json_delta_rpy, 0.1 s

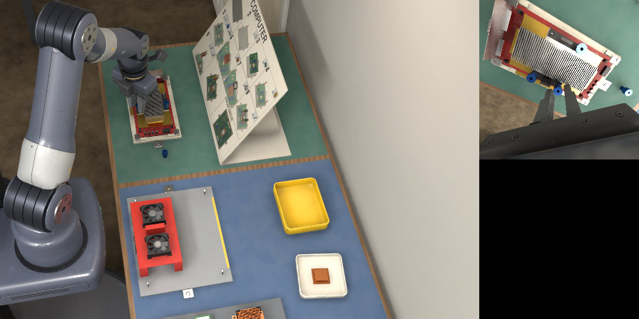R 302 369 878, 0 0 -100, 69 -72 0, 20. Base. Camera 236 -845 2269, 17 57 -80, 98 -21 6

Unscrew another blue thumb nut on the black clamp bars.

{"arm": {"position": {"x": -0.4, "y": 0.2, "z": -0.4}, "rotation": {"roll": -0.1, "pitch": 0.0, "yaw": -1.4}}}
